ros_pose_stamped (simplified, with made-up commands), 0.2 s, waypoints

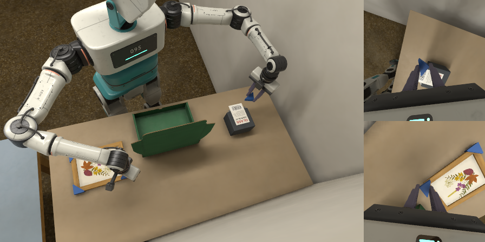R 483 -272 931, 0 0 -100, -89 -45 0, 33. L 508 436 999, 0 0 -100, 99 14 0, 32. Base. Camera 715 -265 1959, -27 31 -91, 57 81 10
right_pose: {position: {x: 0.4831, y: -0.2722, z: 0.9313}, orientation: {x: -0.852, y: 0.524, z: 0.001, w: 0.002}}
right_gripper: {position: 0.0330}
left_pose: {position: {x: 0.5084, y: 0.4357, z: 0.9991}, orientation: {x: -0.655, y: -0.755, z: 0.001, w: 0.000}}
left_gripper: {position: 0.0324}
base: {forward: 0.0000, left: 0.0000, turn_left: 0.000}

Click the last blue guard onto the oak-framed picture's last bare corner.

right_pose: {position: {x: 0.4837, y: -0.2718, z: 0.9248}, orientation: {x: -0.855, y: 0.519, z: 0.001, w: -0.001}}
right_gripper: {position: 0.0200}
left_pose: {position: {x: 0.5086, y: 0.4360, z: 0.9982}, orientation: {x: -0.655, y: -0.755, z: 0.002, w: 0.001}}
left_gripper: {position: 0.0200}
